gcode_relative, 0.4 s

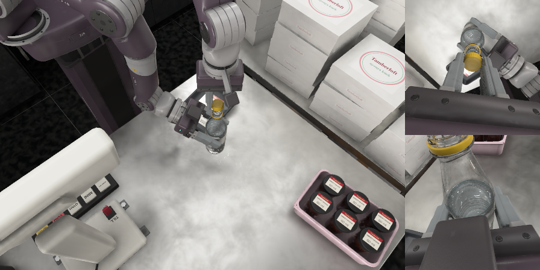R 535 6 116, 86 35 -38, 38 -92 0, 63. L 523 2 261, 0 0 -100, -73 -68 0, 29. Camera 759 -304 811, -33 35 -88, 74 67 -1

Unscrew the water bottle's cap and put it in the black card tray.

T1 G91 G1 X6.3 Y-3.6 Z0.2 A0.0 B0.1 C-0.7 S54.4
T2 G91 G1 X-6.6 Y6.7 Z-0.2 A0.0 B0.1 C0.5 S0.0
